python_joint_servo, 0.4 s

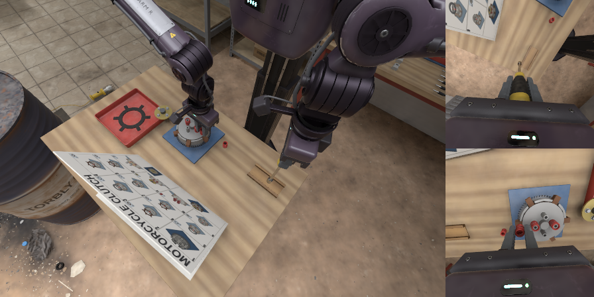R joints 88 18 -113 111 -68 -10 1, 349 -31 955, 0 1 -100, 0 -100 -1, 19. L joints 135 61 -126 133 -80 18 87, 359 248 1142, -1 0 -100, -94 -34 0, 29. Torso joints 862. Base. Camera 611 255 1539, -38 -28 -88, -65 76 4
right.servo_j([1.537, 0.315, -1.969, 1.931, -1.189, -0.176, 0.014])
right.gripper.move(0.019)
left.servo_j([2.352, 1.059, -2.196, 2.316, -1.395, 0.314, 1.512])
left.gripper.move(0.029)
torso.move(0.862)
base.move(0.000, 0.000, 0.000)

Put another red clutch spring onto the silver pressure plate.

right.servo_j([1.549, 0.506, -1.991, 1.984, -1.178, -0.191, -0.129])
right.gripper.move(0.000)
left.servo_j([2.354, 1.064, -2.198, 2.316, -1.398, 0.314, 1.508])
left.gripper.move(0.000)
